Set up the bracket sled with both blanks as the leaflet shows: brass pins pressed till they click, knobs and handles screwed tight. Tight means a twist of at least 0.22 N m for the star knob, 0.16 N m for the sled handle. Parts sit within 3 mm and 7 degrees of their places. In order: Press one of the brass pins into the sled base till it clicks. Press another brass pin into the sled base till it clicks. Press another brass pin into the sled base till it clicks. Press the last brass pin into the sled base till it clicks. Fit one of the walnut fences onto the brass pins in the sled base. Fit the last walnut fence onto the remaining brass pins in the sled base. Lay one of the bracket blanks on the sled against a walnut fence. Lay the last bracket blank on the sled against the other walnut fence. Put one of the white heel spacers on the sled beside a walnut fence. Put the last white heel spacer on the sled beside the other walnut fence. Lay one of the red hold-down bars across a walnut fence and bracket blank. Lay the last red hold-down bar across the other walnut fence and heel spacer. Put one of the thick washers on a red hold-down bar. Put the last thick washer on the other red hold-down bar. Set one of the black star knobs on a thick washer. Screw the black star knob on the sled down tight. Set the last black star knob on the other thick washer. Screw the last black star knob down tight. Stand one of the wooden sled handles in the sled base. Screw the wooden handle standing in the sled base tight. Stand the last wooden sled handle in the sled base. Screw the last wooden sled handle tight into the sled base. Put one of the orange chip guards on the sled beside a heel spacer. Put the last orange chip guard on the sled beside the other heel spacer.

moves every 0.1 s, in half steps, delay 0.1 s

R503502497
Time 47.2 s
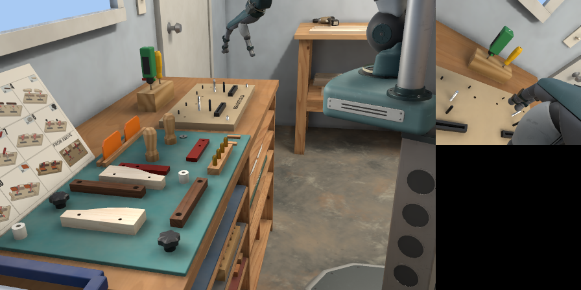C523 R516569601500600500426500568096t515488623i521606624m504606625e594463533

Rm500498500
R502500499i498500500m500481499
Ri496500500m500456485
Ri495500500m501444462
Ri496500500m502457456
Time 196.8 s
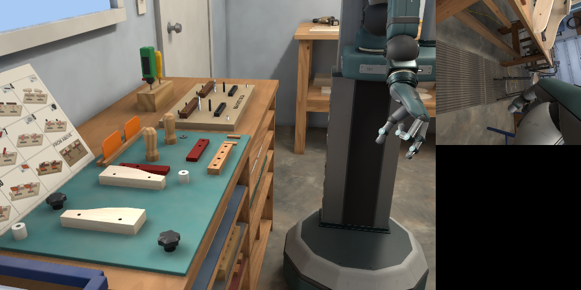C523 R598601467454587482537500407052t515501624i515593625m506543574e618476546

B558500496
B562500496
B563500497
B563500496
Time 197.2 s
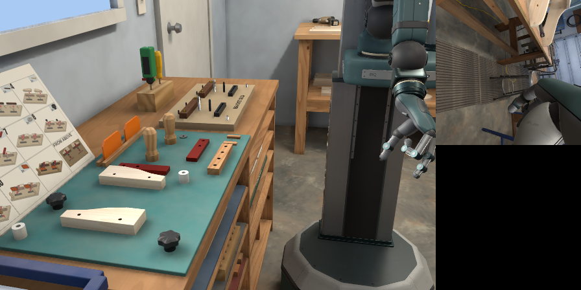C523 R592601442453587482536500407052t515501624i515593625m506543574e612478521

B558500497
B552500497
B544500498
B533500499
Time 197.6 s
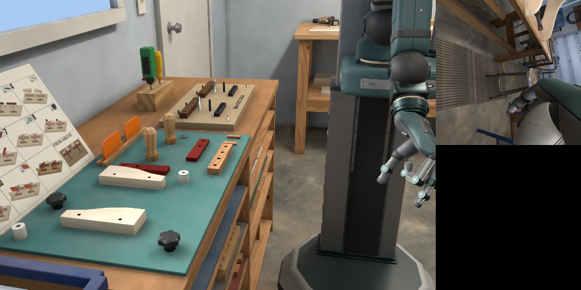C523 R582601418454587483535500406052t515501624i515593625m506543574e605478496

B522500497
B511500497
B502500496
B499500490
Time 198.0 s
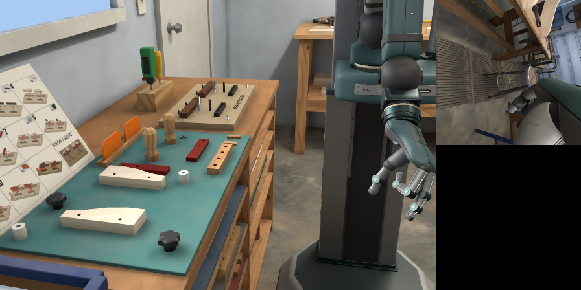C523 R576601412455587483535500406052t515501624i515593625m506543574e602477487

B499500481
R527506486 B499500470
B499500461
B500500452
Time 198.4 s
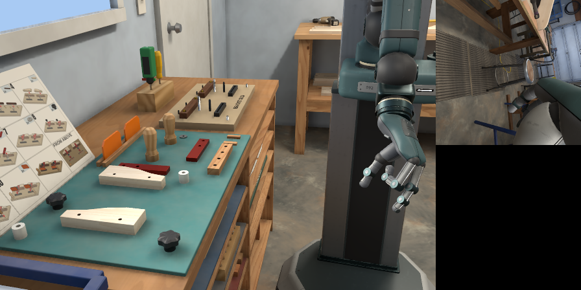C523 R570600416452586486528500404052t515501624i515593625m506543574e598477488

R497510488 B500500446
B500500438
R497504497500500500500 B500500433
B501500429
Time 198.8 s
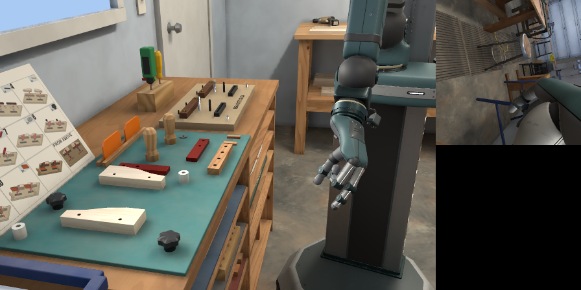C523 R550602422451587494513501401052t515501624i515593625m506543574e588478491

B500500425
B499500421
R497504497 B500500420
B500500419
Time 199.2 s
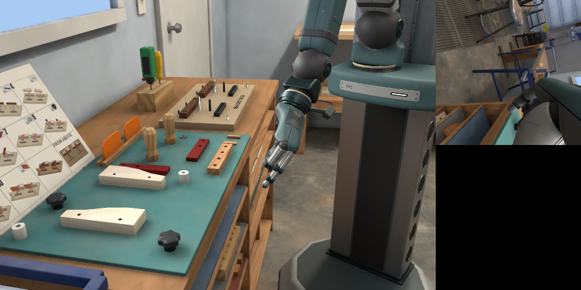C523 R523601442450587505490500400052t515501624i515593625m506543574e576476501

B500500420
B500500421
B500500424
B500500429
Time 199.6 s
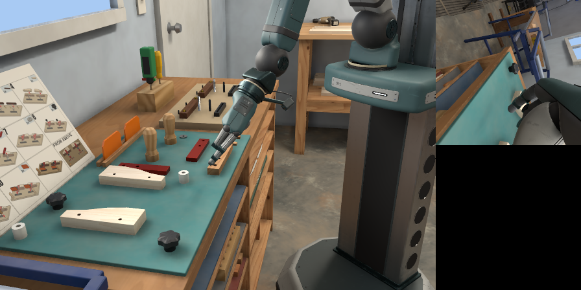C523 R497601471453587519463500407052t515501624i515593625m506543574e565476513

B501500435
B501500440
B500500446
B501500452
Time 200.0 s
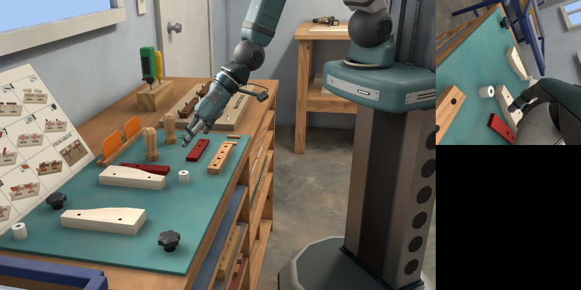C523 R483601496458587527447500415052t515501624i515593625m506543574e559476524

B501500460
R519492501 B500500471
B499500481
R502502499 B500500490
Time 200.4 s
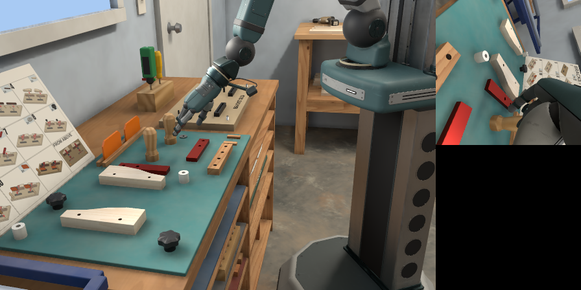C523 R478601511461587531437500422052t515501624i515593625m506543574e557475532

R503502497
hold
hold
hold
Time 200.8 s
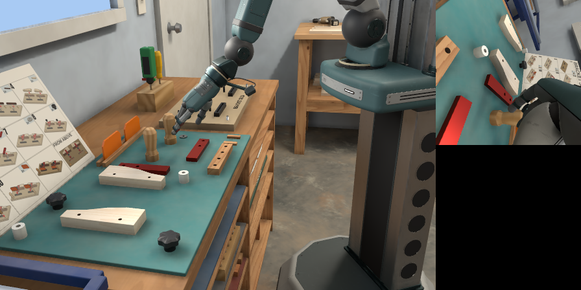C523 R478601513461587532436500423052t515501624i515593625m506543574e557475533

hold
R482504472500496500500
R462508444500492500500
R450512425500488500500
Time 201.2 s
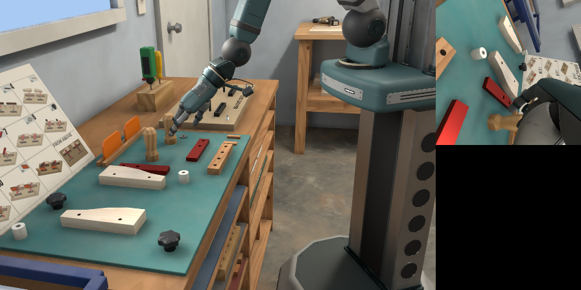C523 R475601509461587531438500421052t515501624i515593625m506543574e556476532

R447512413501488502500
R451510408501488502500
R455510405500488500500
R457510400498488501500
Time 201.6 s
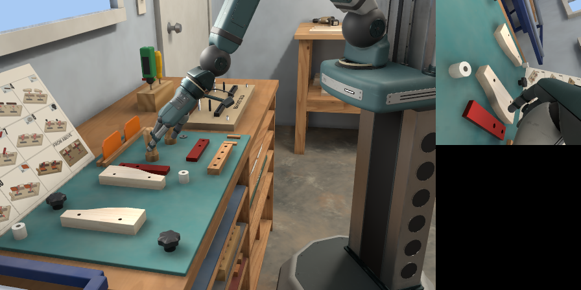C523 R462604491458587528446501416052t515501624i515593625m506543574e549483525

R463510398499488502500
R467510397499488502500
R471510396501488502500
R475510395501488502500
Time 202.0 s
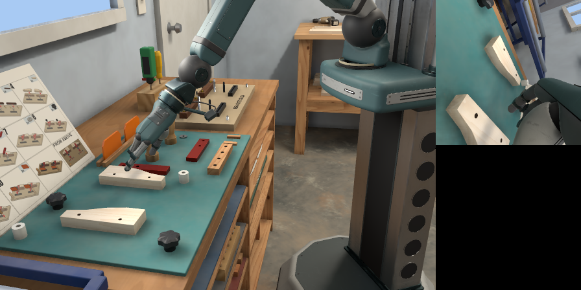C523 R453606473456587524452500412052t515501624i515593625m506543574e544493516

R478510392499488502500
R484510392499488502500
R487510394500490500500
R491508401500490500500
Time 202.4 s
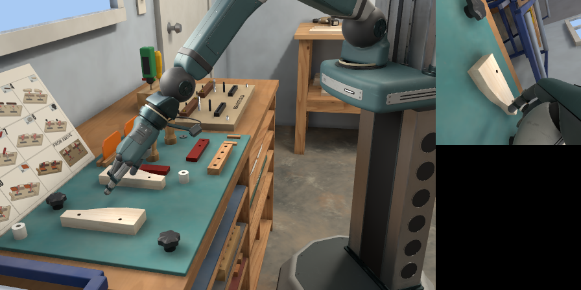C523 R446608451454587520461500408052t515501624i515593625m506543574e540505507

R496508412499492502500
R501506429499494502500
R504504447499494502500
R508502469
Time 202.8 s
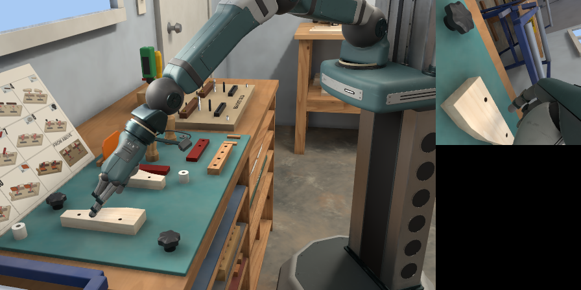C523 R443610431453587517467500406052t515501624i515593625m506543574e539517499

hold
hold
hold
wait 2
R510500497
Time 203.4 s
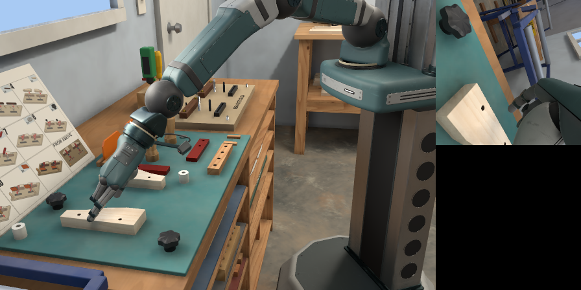C523 R443610429452586516468500405052t515501624i515593625m506543574e539520498

R513500496
hold
hold
hold
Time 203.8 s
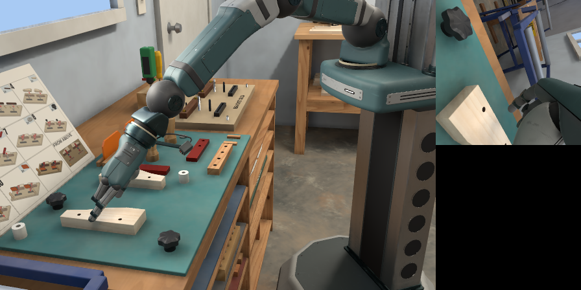C523 R443610429452586516468500405052t515501624i515593625m506543574e539519498

R508518498
R508536498501502498500
R507538496
R508532498
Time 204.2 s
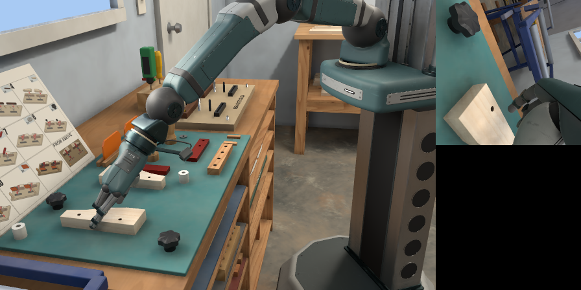C523 R443615429454587516468501405052t515501624i515593625m506543574e538522497

R510516497
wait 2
R508500498
Rt500506500i500495500
hold
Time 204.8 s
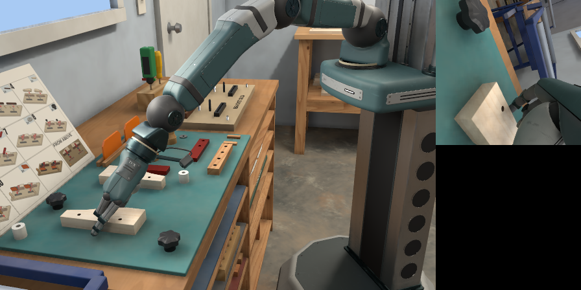C523 R443618429454587516468500405052t515501624i515593625m506543574e538525497

Rt500506500i500495500
Rt500506500i500495500
Rt500505500i500495500
Rt500505500i500495500
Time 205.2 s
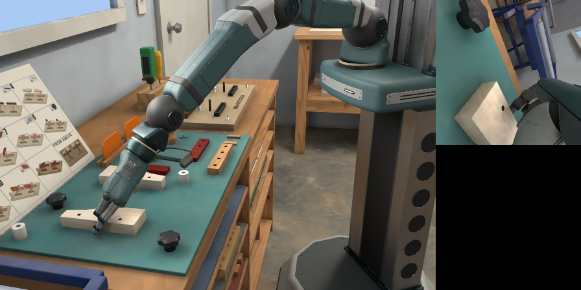C523 R443618429454587516468500405044t515507624i515588625m506543574e538525497

Rt500505500i500495500
Ri500495500
Rt500503500i500495500
Rt500503500i500495500
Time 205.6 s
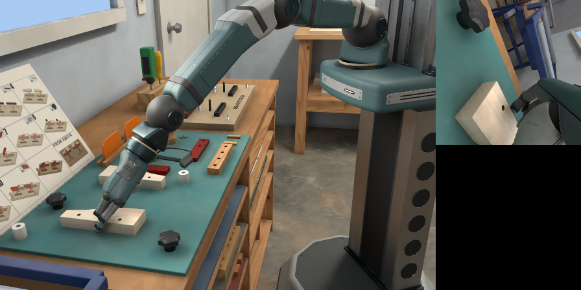C523 R443618429454587516468500405035t515512624i515581625m506543574e538525497

hold
Rt501513498i501487498m500500497
Rt502523496i502478495
Rt502526495i503475494m500500497
Rt502527495i503473494m500500497
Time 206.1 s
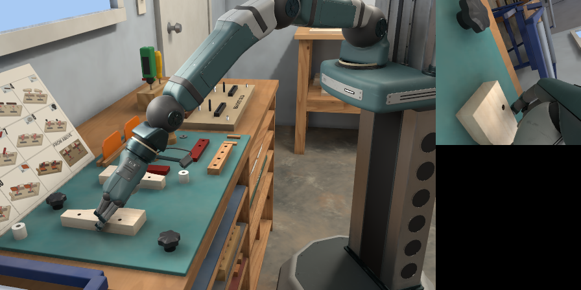C523 R443618429454587516468500405031t515515624i515577625m506543572e538525497

Rt502527494m500500497
Rm500500497
Rt502527494m500500497
hold
R508494498i503473493m500500497
R502468508500502500500
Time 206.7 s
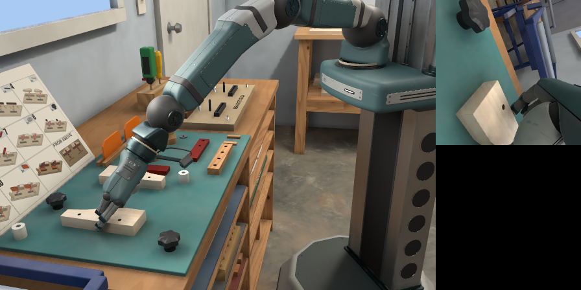C523 R443618429454587516468500405030t515516624i515577625m506543567e538525497

R495442520500506500500m500500497
R484434546500508500500
R474440570500512500500
R469446581500514500500m500501499
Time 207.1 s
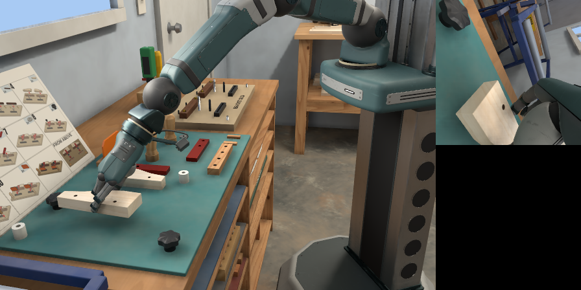C523 R441610433454587517465500406030t515516624i515577625m506543564e538517500

R467450584500514500500
R469452588500514500500
R469454590500516500500
R472454593500516500500
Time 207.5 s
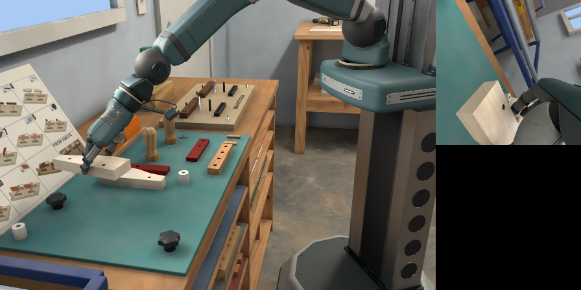C523 R433597454456587522455500411030t515516624i514577625m506544563e537507509

R476454592502514499500
R478454593502514499500
R481454595500514500500
R483452596500516500500
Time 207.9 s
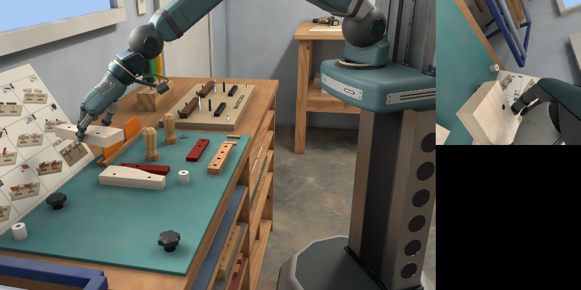C523 R427587474459587527445500416030t515516624i514577625m506544563e538499519

R486452597500516500500
R486452599502514499500
R490454598502514499500
R493454600500516500500
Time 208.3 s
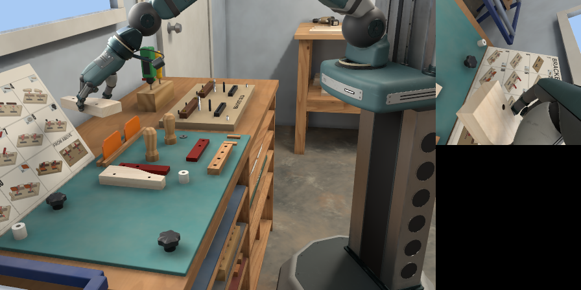C523 R423576495463587531436500423030t515516624i514577625m506544563e540492528

R495454601500516500500t501527494m500501500
R499454602500516500500
R502456603500516500500
R505462607500516500500
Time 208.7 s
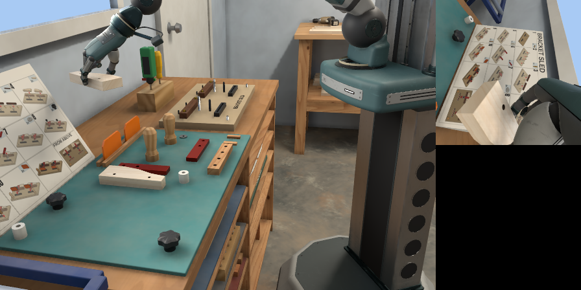C523 R422567514466587535428500430030t515516624i514577625m506545563e543486536

R508468610500516500500
R512472611500516500500
R515476612500516500500
R519482613500516500500
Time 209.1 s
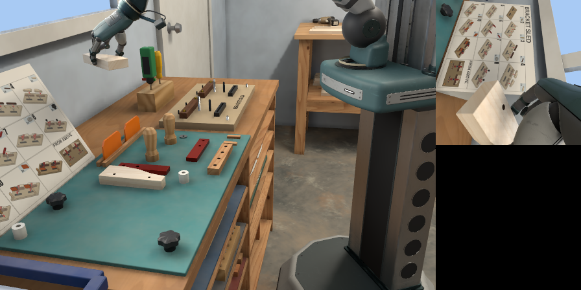C523 R424559539471587539419500441031t515516624i514577625m506545563e547481544

R524488614500516500500
R528494615500518500500
R532496616500518500500
R536498614500518500500
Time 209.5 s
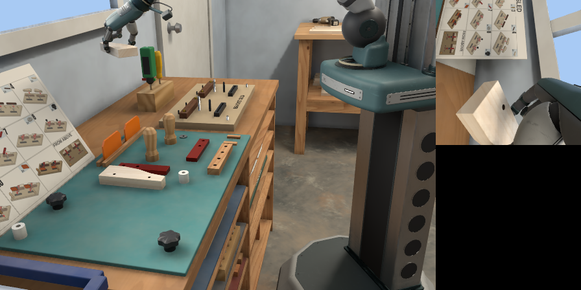C523 R427556559476587542413500451031t515516624i514577625m506545563e551478551

R538500612500518500500t500527494
R544500612500518500500
R548500611500518500500
R552498612500518500500
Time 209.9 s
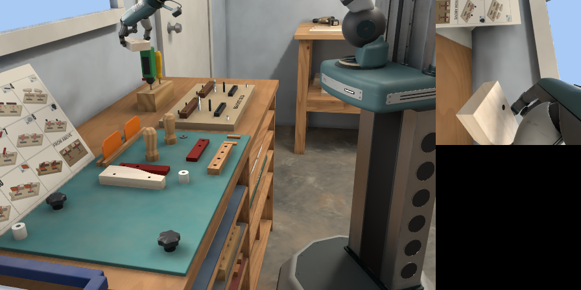C523 R436556584483588545406500465031t514516624i514577625m506545563e556475557

R556500611500518500500
R561500607500518500500
R565500606500518500500
R569500605500518500500
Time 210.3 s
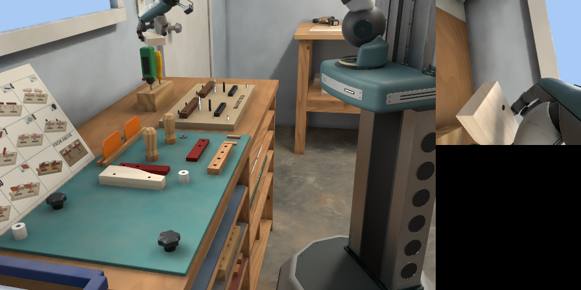C523 R447556605489588547402500479031t514516624i514577625m506545563e561473563

R572498602500518500500
R576498599500518500500
R581500598500518500500
R584500593500518500500
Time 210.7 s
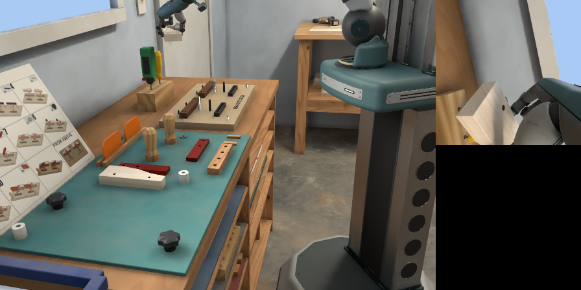C523 R461556624496588548400500493031t514516624i514577625m506545563e566471567

R586498586500518500500
R589498579500520500500
R590500570500520500500
R590504562502520499500
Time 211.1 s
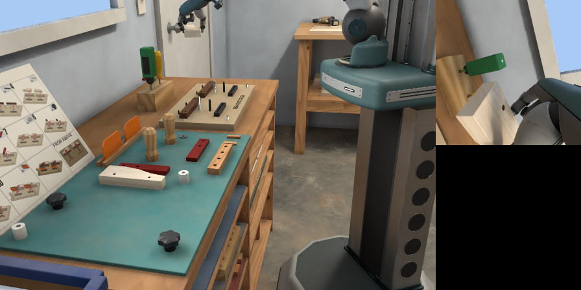C523 R476556641502588548400500505031t513516624i514577625m506545563e573469570

R590506554502520499500
R587510544502520499500
R584516534504520499500
R584524534502520499500
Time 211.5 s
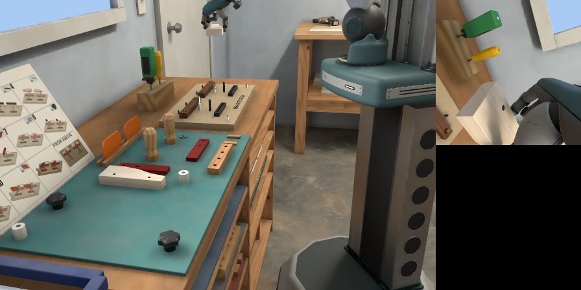C523 R499558659509588546402499522031t513516624i514577625m506545563e580466570

R587530538499522498500
R589536537499520498500
R591538535502520499500
R591540528502520499500
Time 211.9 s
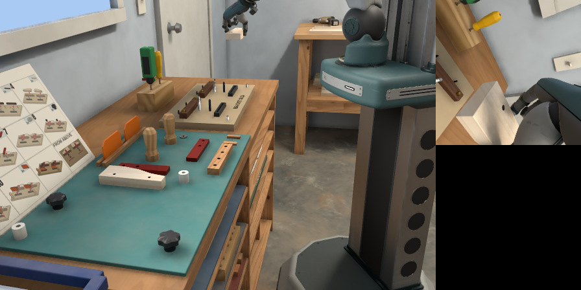C523 R520565667517588544407499536031t513516624i514577625m506545563e584466573

R591542522502520499500
R590544518502520499500
R592544518499520498500
R596544517499520498500
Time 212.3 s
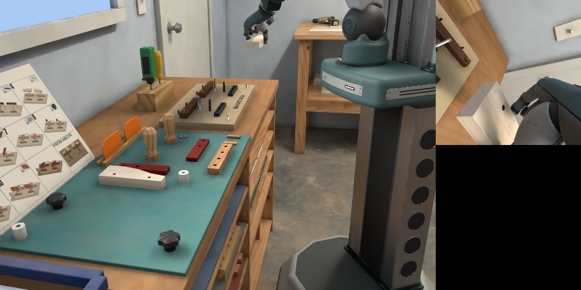C523 R540574674523588542413498550031t513516624i514577625m506545563e588466576

R594544511502520499500t503527494
R587542507502518499500
R578536505500516500500
R565530503500514500500
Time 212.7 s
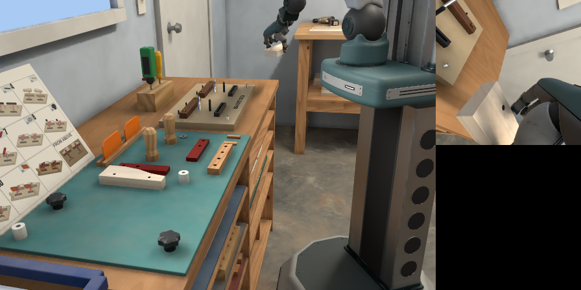C523 R560583677528588538422498562031t514516624i514577625m506545563e591468581

R550520501500510500500
R529510498
R512504499
hold
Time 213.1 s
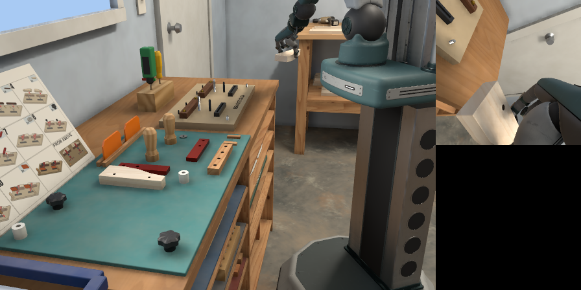C523 R570588677531588536427499568031t514516624i514577625m506545563e593469584

R503500497500500500500
hold
hold
B500500502
B500500508
